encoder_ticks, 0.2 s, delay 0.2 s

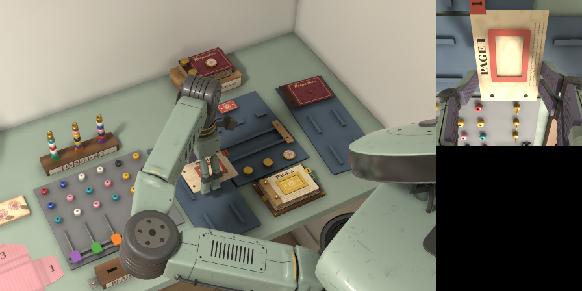R joints -43 101 83 111 77 93 42, 670 -107 67, 0 0 -100, -93 36 0, 80. Torso joints 618. Base. Camera -27 692 1328, 42 -52 -74, -76 -64 2
1558,3197,2992,3311,2929,3102,2531,80,618,0,0,2048

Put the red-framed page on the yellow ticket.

1617,3220,2973,3425,2894,3080,2358,77,618,0,0,2048
